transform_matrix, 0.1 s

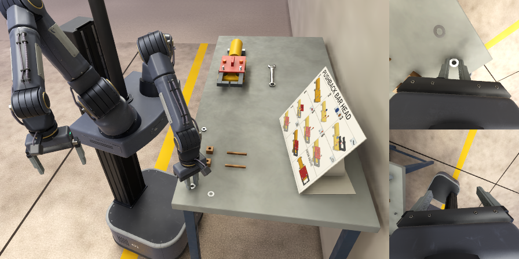R 98 -452 1074, 0 0 -100, -76 -65 0, 110. L 389 -209 837, 0 0 -100, -51 -86 0, 21. Base. Camera 750 -823 1712, -36 67 -65, 90 42 -7
right matrix: 0.647 -0.762 -0.001 0.098 -0.762 -0.647 0.001 -0.452 -0.001 0.000 -1.000 1.074; gripper: 0.110
left matrix: 0.859 -0.511 -0.001 0.389 -0.511 -0.859 -0.004 -0.209 0.001 0.004 -1.000 0.837; gripper: 0.021
base: 0.000 0.000 0.000

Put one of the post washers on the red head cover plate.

right matrix: 0.647 -0.763 0.001 0.098 -0.763 -0.647 0.000 -0.452 0.001 0.000 -1.000 1.074
left matrix: 0.859 -0.511 -0.001 0.389 -0.511 -0.859 -0.005 -0.206 0.002 0.004 -1.000 0.870; gripper: 0.000
